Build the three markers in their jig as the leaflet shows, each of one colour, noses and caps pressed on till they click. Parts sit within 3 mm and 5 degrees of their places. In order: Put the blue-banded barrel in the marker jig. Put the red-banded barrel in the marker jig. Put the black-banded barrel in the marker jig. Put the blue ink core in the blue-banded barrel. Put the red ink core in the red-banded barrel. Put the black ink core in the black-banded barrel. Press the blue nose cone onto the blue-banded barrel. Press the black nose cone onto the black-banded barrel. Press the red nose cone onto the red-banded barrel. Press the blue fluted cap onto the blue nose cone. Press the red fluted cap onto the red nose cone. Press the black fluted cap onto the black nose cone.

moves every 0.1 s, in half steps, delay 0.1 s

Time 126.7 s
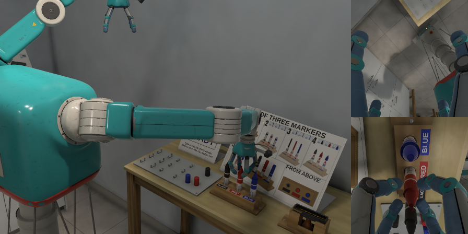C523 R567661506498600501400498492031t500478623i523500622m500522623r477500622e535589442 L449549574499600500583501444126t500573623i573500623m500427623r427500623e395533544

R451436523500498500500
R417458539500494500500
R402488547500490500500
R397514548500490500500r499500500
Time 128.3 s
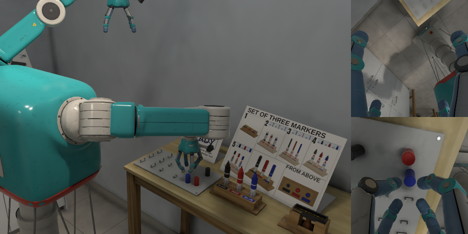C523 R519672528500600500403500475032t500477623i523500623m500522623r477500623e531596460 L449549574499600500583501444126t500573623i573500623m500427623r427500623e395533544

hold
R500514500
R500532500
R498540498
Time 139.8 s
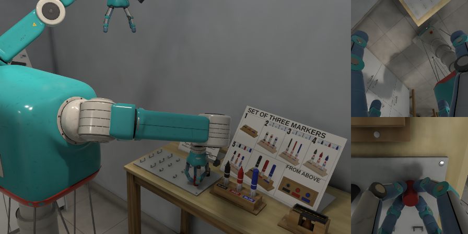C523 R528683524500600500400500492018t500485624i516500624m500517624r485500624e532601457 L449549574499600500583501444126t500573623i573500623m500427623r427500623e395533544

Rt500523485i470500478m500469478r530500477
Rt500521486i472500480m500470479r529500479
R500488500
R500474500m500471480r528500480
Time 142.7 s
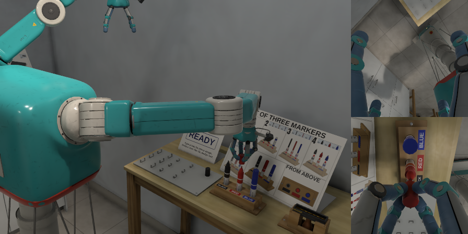C523 R566647506500600500400500491014t500488622i514500622m500515622r487500622e535582441 L449549574499600500583501444126t500573623i573500623m500427623r427500623e395533544

hold
R500504498500500502500
R501514496
R501522496
R500526498
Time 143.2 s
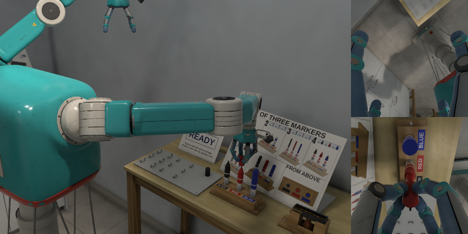C523 R566650506499600500400499491014t500488622i514500622m500515622r487500622e535583441 L449549574499600500583501444126t500573623i573500623m500427623r427500623e395533544

R498526498
R498520498
R498516498
R498514498
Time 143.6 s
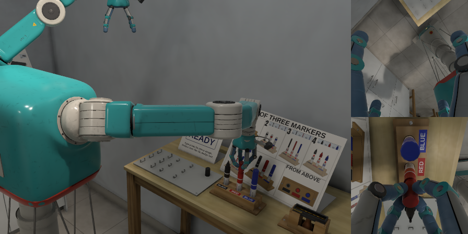C523 R566655506499600500400499492014t500488622i514500622m500515622r487500622e535586442 L449549574499600500583501444126t500573623i573500623m500427623r427500623e395533544

R500514498
R500514500t500520488i472501480
R498518498
R499520496
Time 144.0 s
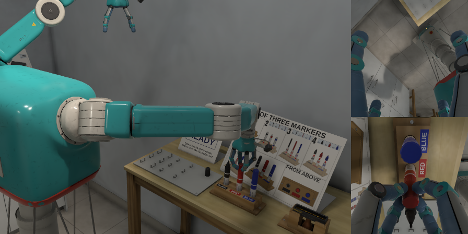C523 R566657506500600500400500491014t500488622i514500622m500515622r487500622e535587442 L449549573500600500583501444126t500573623i573500623m500427623r427500623e395533544

R499520496
R499518496
R499508496t500521487
R499498494
R501490496
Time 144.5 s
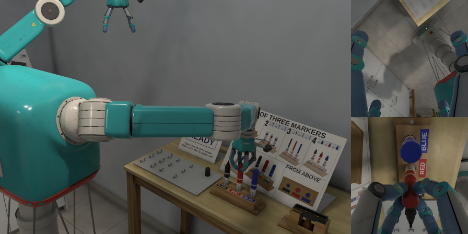C523 R566657506500600500400500491014t500488622i514500622m500515622r487500622e535588442 L449549573500600500583501444126t500573623i573500623m500427623r427500623e395533544

R498486498
R498486500
hold
hold
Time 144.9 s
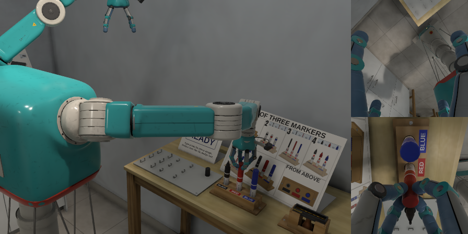C523 R566656506500600500400500492014t500488623i514500622m500515622r487500622e535587442 L449549574499600500583501444126t500573623i573500623m500427623r427500623e395533544

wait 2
R498500498t500516490i478500486m500477486r522500486
R498506498t500506497i492500496m500492496r508500496e501498504
R498506498t500499500i501500500m500501500r499500500
R500502500t500498500i502500500m500502500r498500500
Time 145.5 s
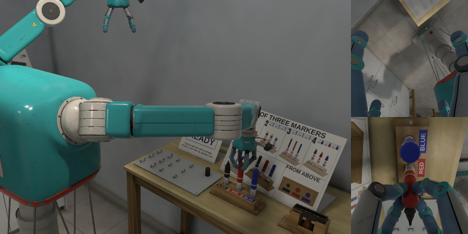C523 R566657506499600500400499491015t500487623i514500622m500515622r486500622e535587442 L449549574499600500583501444126t500573623i573500623m500427623r427500623e395533544

Rt500497500i503500500m500503500r497500500
R498496498t500496500i503500500m500503500r496500500
R498480498t500492500i507500500m500506500r493500500
R498460502i505500500m500504500r495500500
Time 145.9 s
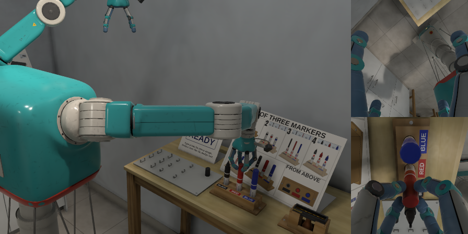C523 R566657506499600500400499491021t500484623i518500622m500518623r483500622e535587442 L449549574499600500583501444126t500573623i573500623m500427623r427500623e395533544

R489440514i503500500
R476434532i501500501r498500501
R454460561i501500501
R435494587
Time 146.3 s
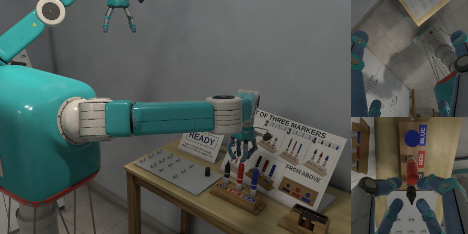C523 R564646509500600500400500492032t500477623i522500622m500522623r478500623e535582443 L449549573499600500583501444126t500573623i573500623m500427623r427500623e395533544

R429526596e487516581
R432548593
R437564584
R446576571
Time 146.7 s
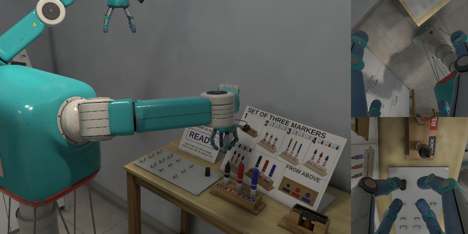C523 R549651529499600500400499491032t500477623i523500623m500522623r477500623e532586460 L449549574499600500583501444126t500573623i573500623m500427623r427500623e395533544

R460576551
R474568530
R488552512502498498500
R495534503
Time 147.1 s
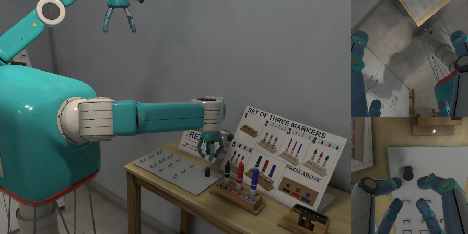C523 R540667541499600499400499492032t500477623i523500623m500522623r477500623e527596472 L449549574499600500583501444126t500573623i573500623m500427623r427500623e395533544

R500516500500500498500
hold
hold
hold
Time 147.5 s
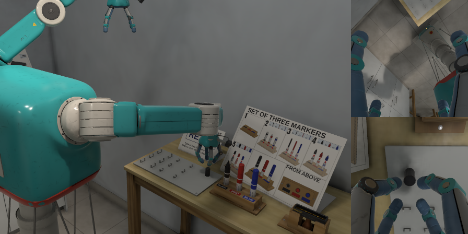C523 R540672542500600500400500491032t500477623i523500623m500522623r477500623e525599474 L449549574499600500583501444126t500573623i573500623m500427623r427500623e395533544

R498496498
hold
R498506498
R499522496
R499534496
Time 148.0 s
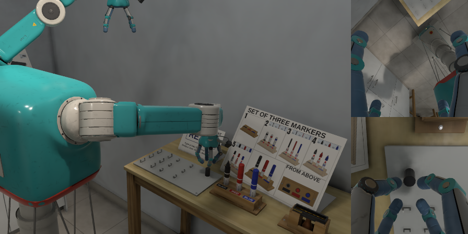C523 R540674542500600500400500491032t500477623i523500623m500522623r477500623e525599473 L449549574499600500583501444126t500573623i573500623m500427623r427500623e395533544

R500538498
R500534500
R498526498e494510509
R498514498
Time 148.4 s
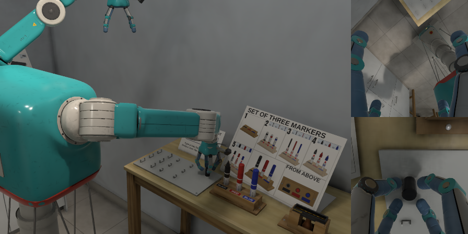C523 R540682542500600500400500491032t500477623i523500623m500522623r477500623e524604475 L449549574499600500583501444126t500573623i573500623m500427623r427500623e395533544

R498502500
hold
hold
hold
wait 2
